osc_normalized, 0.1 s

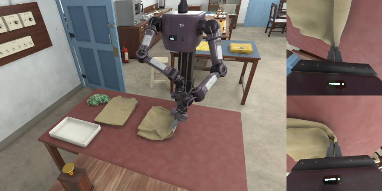R 366 135 110, 35 19 -92, -18 97 13, 4. L 582 182 110, 42 -23 -88, -17 93 -32, 3. Base. Camera 1368 514 932, -68 -48 -55, -54 84 -7

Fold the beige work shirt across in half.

[-0.010, 0.051, -0.052, 0.000, 0.000, 0.000, 1.00, -0.011, 0.045, -0.050, 0.019, 0.008, -0.001, 1.00, 0.000, 0.000, 0.000]
